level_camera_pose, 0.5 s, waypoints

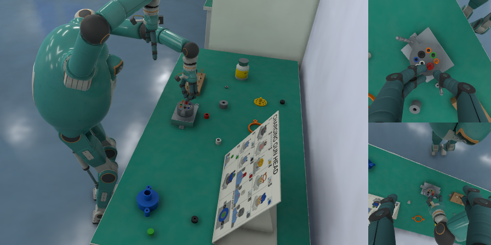R -110 672 1285, 0 100 0, -19 0 98, 126, tips 0 -75 146, 12 74 147, -12 74 147. L 46 953 1336, -3 99 -10, -62 6 79, 12, tips 0 15 145, 12 -14 147, -12 -14 146. Base. Camera 1067, 2 64 77, 100 -3 0
R472668571500600500481500598126t500500500i500500500m500500500 L511738584497599490438506579012t500500500i500500500m500500500 B500500500

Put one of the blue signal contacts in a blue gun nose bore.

L513727602497600491450507586012t500499500
